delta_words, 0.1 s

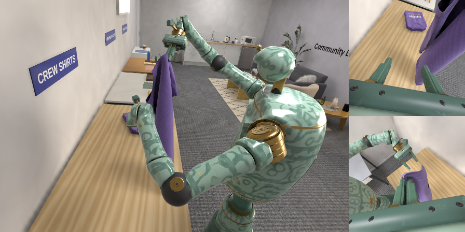R -11 201 967, -29 70 -65, -91 1 41, 3. L -116 475 794, -16 65 74, 98 1 20, 66. Base. Camera 1781, 4 46 88, 100 -9 0

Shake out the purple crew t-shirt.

R right 0 tipaway 0 close 3 L right 1 down 6 near 11 cw 1 B500500500
